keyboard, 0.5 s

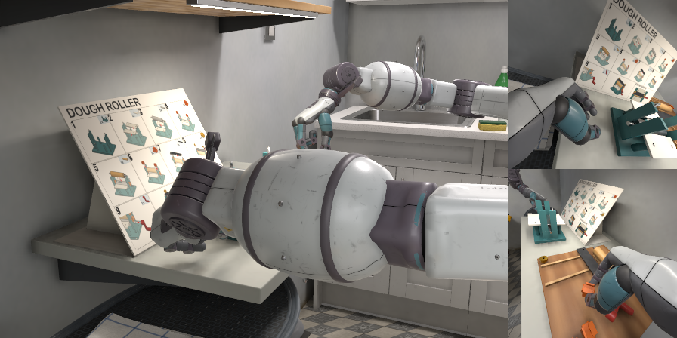R 168 308 1462, 10 94 -32, -95 -1 -30, 7, tips 21 38 152, 23 78 154, 9 54 82. L -79 327 887, 43 51 75, 90 -28 -33, 24, tips 22 -36 153, 30 -80 155, 6 -80 155. Base. Camera 1249, 0 23 97, 100 0 0

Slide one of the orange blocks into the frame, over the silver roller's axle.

R> a30 r72 s87 i23 q13 j11 x7 middle 0 1 -1
